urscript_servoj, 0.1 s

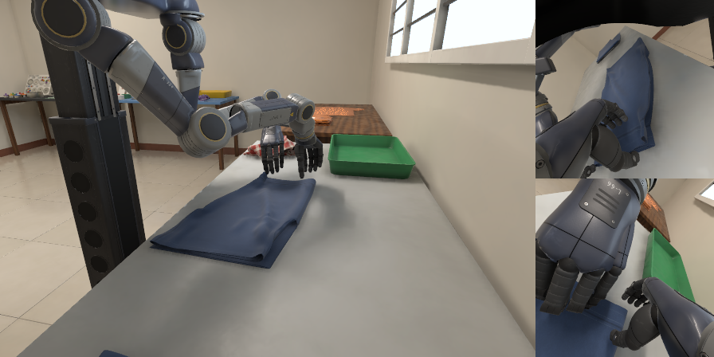R joints -27 48 -37 50 41 -60 -35, 456 223 57, 6 -7 -100, 11 99 -6, 57, tips 15 11 124, 21 83 125, 4 83 125, -12 83 122, -28 85 109. L joints -1 3 35 103 40 -114 -105, 338 236 59, 12 -4 -99, -11 99 -6, 57, tips 15 -11 125, 21 -83 125, 4 -83 125, -12 -83 121, -28 -85 110. Torso joints 621. Base. Camera 558 -737 386, -21 91 -35, 97 22 -1
servoj([-0.4628, 0.8314, -0.6456, 0.8767, 0.7198, -1.0546, -0.6042]) # right
rq_move(103) # right
set_thumb([0.015, 0.011, 0.124]) # right
set_index([0.021, 0.083, 0.125]) # right
set_middle([0.004, 0.083, 0.125]) # right
set_ring([-0.012, 0.083, 0.122]) # right
set_little([-0.028, 0.085, 0.109]) # right
servoj([-0.0170, 0.0538, 0.6049, 1.7979, 0.7068, -1.9983, -1.8244]) # left
rq_move(104) # left
set_thumb([0.015, -0.011, 0.125]) # left
set_index([0.021, -0.083, 0.125]) # left
set_middle([0.004, -0.083, 0.125]) # left
set_ring([-0.012, -0.083, 0.121]) # left
set_little([-0.028, -0.085, 0.110]) # left
set_torso([0.621])
set_base([0.000, 0.000, 0.0000])

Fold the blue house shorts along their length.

servoj([-0.4657, 0.8309, -0.6439, 0.8723, 0.7231, -1.0480, -0.6096]) # right
rq_move(102) # right
set_middle([0.004, 0.084, 0.125]) # right
set_ring([-0.012, 0.084, 0.122]) # right
servoj([-0.0174, 0.0551, 0.6035, 1.7958, 0.7071, -2.0028, -1.8280]) # left
set_base([0.000, 0.000, 0.0001])
